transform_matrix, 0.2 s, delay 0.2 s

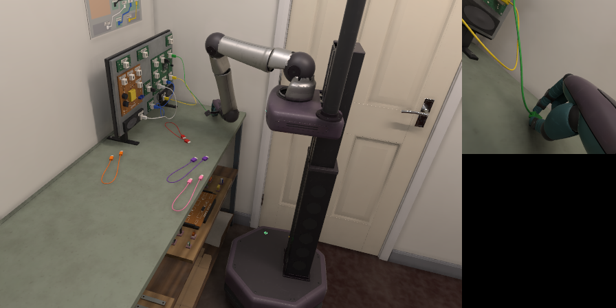R 452 -373 872, 34 -51 -79, 33 -72 61, 0, tips 15 37 124, 16 57 126, 7 45 63, -10 43 56, -22 41 51. Base. Camera 120 1258 1667, 11 -84 -53, -98 -17 7
matrix: 0.878 0.332 0.345 0.452 0.473 -0.716 -0.513 -0.373 0.076 0.614 -0.786 0.872; gripper: 0.000; thumb: 0.015 0.037 0.124; index: 0.016 0.057 0.126; middle: 0.007 0.045 0.063; ring: -0.010 0.043 0.056; little: -0.022 0.041 0.051
base: 0.000 0.000 0.000

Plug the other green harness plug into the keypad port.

matrix: 0.861 0.344 0.375 0.451 0.501 -0.703 -0.504 -0.373 0.090 0.622 -0.778 0.870; thumb: 0.016 0.049 0.120; index: 0.018 0.045 0.121; middle: 0.007 0.044 0.063; ring: -0.010 0.042 0.056; little: -0.021 0.041 0.051
